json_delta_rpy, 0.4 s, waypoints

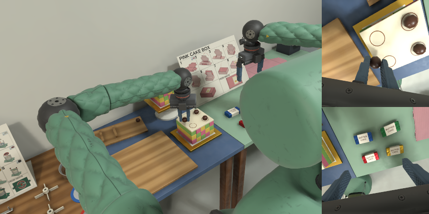R 794 -426 1022, 0 0 -100, 11 -99 0, 110. L 773 -74 915, 0 0 -100, -49 -87 0, 23. Camera -81 269 1642, 79 -22 -58, -35 -93 -12

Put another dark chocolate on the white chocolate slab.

{"right": {"position": {"x": 0.0, "y": 0.7, "z": 0.2}}, "left": {"position": {"x": -21.5, "y": -27.9, "z": 0.8}, "rotation": {"roll": -0.2, "pitch": 0.1, "yaw": 0.0}, "grip": 0.20}}
